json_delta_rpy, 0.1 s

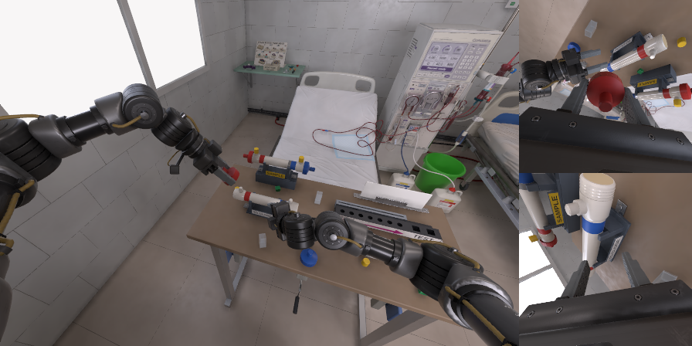R 581 22 91, 69 36 -63, -55 -29 -78, 54. L 575 161 265, 10 -60 -79, 93 35 -14, 55. Base. Camera 133 11 678, 74 10 -66, 13 -99 0

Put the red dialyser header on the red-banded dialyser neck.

{"right": {"position": {"x": 9.6, "y": 4.1, "z": 1.4}, "rotation": {"roll": 3.8, "pitch": 1.7, "yaw": -4.9}}, "left": {"position": {"x": 10.2, "y": 9.6, "z": 12.2}, "rotation": {"roll": -3.9, "pitch": 7.2, "yaw": 8.3}, "grip": 0.45}}
